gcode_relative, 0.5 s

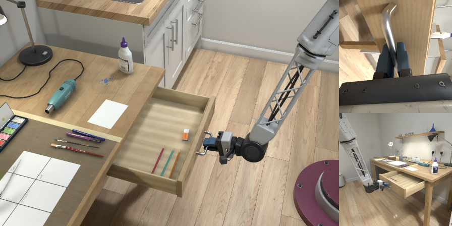R 711 424 33, 96 -1 -26, 26 0 97, 10. Camera 508 1448 1148, 25 -70 -68, -95 -33 -1

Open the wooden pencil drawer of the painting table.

G91 G1 X-1.2 Y-2.0 Z0.0 A-0.4 B0.0 C-0.2 S0.5
